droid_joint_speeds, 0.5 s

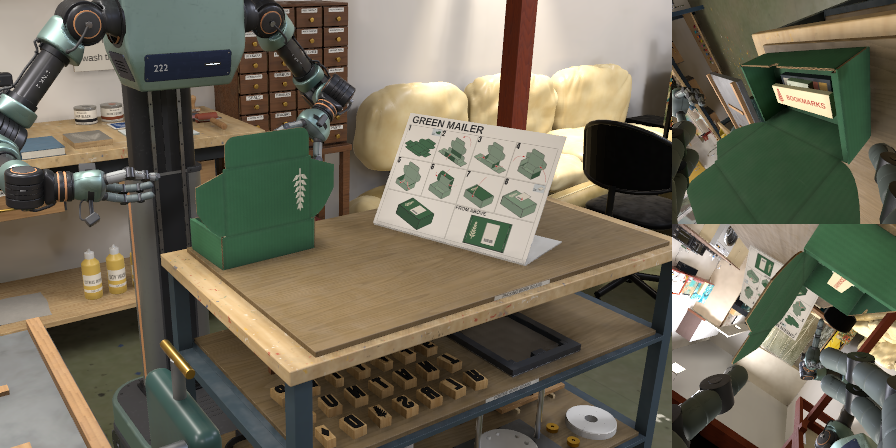R joints -3 42 90 128 -79 141, 443 -242 212, 17 98 -9, -79 9 -60, 55, tips 0 -37 146, 12 35 147, -12 36 147. L joints -19 43 133 79 -63 -78, 369 143 194, 27 -77 -58, 32 64 -70, 126, tips 0 75 146, 12 -74 147, -12 -74 146. Torso joints 841. Base. Camera 1845 -741 636, -78 53 -33, 57 82 0

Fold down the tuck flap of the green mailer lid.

[0.45, -0.37, -0.01, -0.45, -0.07, 0.43, 0.63, 0.000, 0.008, -0.001, 0.000, -0.006, -0.001, 0.000, -0.008, 0.001, 0.12, -0.14, -0.20, 0.17, -0.23, 0.42, 0.23, 0.000, -0.032, -0.001, 0.000, 0.039, -0.001, 0.000, 0.042, 0.001, 0.000, 0.000, 0.000, 0.000]
